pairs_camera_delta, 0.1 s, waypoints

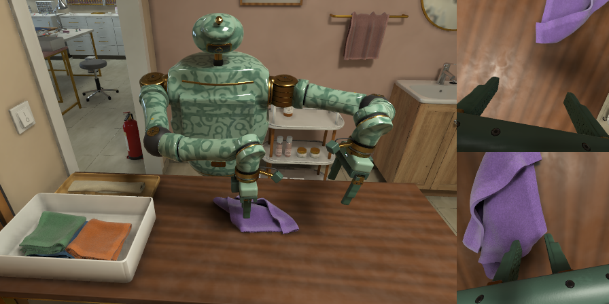R 53 173 900, 0 85 52, 5 52 -85, 36. L 312 100 838, -20 83 51, -4 -53 85, 100. Base. Camera 686, 0 -86 -51

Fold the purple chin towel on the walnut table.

R: position x=+15 y=+21 z=+13 rotation rx=+0.1 ry=+0.4 rz=+0.2 grip=+6 | L: position x=+0 y=+0 z=+0 rotation rx=+0.2 ry=+0.4 rz=-0.3 | base forward=+0 left=+0 turn_left=+0.0
